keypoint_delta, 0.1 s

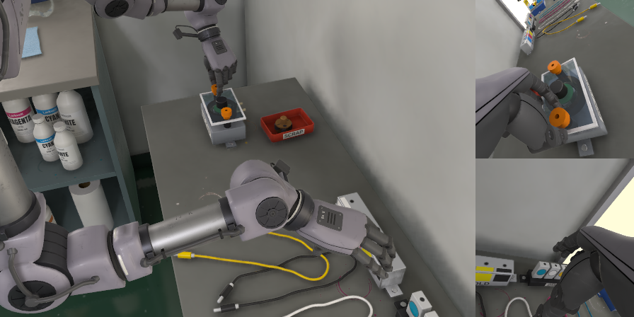R 164 654 501, 29 96 5, 93 -27 -24, 96, tips 15 -12 123, 26 105 124, 5 106 125, -16 106 122, -40 102 103. L -91 741 1159, -2 100 1, -50 -1 86, 16, tips 14 -24 124, 22 -66 126, 5 -45 62, -12 -43 56, -28 -40 51. Base. Camera 838, -3 66 75, 100 5 0

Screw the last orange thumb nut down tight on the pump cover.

R500500500500500500500500500 L497500501485500494520500507t501504500i501493500m500501504r500501504l501502503 B500500500
